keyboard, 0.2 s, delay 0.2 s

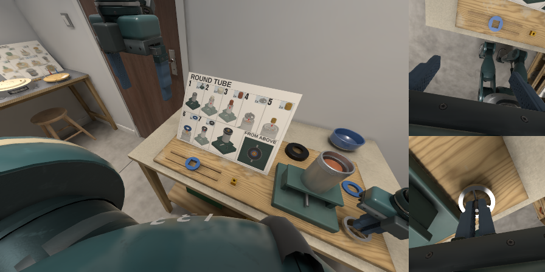R 418 422 92, 0 100 -1, 69 0 -72, 7. L -132 133 291, 0 100 0, 89 0 -45, 110. Base. Camera 1282, 0 69 72, 100 0 0

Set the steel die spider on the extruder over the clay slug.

R> a5 r51 w6 q4 x7
